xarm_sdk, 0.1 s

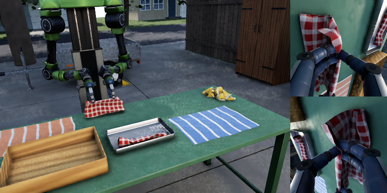R 438 -77 105, 61 0 -80, -80 0 -61, 0, tips 0 -5 143, 12 7 145, -12 7 145. L 446 60 107, 61 0 -79, 79 0 61, 0, tips 0 6 142, 12 -6 145, -12 -6 145. Base. Camera 1791 -231 673, -86 33 -39, 38 92 -5
right.set_servo_cartesian([437.7, -77.1, 105.1, -142.7, 0.1, -90.2])
right.set_gripper_position(0)
right.move_thumb(0.0, -5.1, 142.9)
right.move_index(11.5, 6.6, 145.3)
right.move_middle(-11.5, 6.8, 144.9)
left.set_servo_cartesian([446.1, 60.3, 107.5, 142.3, -0.1, 90.2])
left.set_gripper_position(0)
left.move_thumb(0.0, 5.8, 142.5)
left.move_index(11.5, -6.1, 144.8)
left.move_middle(-11.5, -6.1, 145.0)
base.move(0.0, 0.0, 0.0)

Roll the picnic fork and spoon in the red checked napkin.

right.set_servo_cartesian([405.7, -77.1, 93.7, -135.2, 0.2, -90.1])
right.move_thumb(0.0, 2.9, 138.9)
right.move_index(11.5, 0.0, 142.6)
right.move_middle(-11.5, -0.2, 141.8)
left.set_servo_cartesian([413.5, 59.5, 95.0, 135.2, 0.1, 89.7])
left.move_thumb(0.0, -0.8, 139.6)
left.move_index(11.5, 0.5, 141.8)
left.move_middle(-11.5, -0.1, 142.5)
base.move(-0.2, -0.1, 0.0)
